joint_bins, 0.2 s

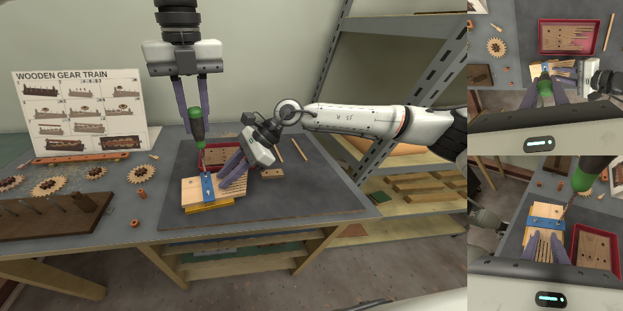R joints 93 48 -97 103 -61 54 -46, 458 -57 62, 0 65 -76, 100 1 0, 30. L joints 124 0 -105 57 126 -98 56, 491 -10 234, 0 0 -100, 3 -100 0, 31. Torso joints 307. Base. Camera 151 -20 424, 74 -17 -65, -23 -97 0

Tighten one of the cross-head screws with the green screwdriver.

128 128 128 128 128 128 128 60 134 126 115 129 140 134 214 0 129 128 128 128
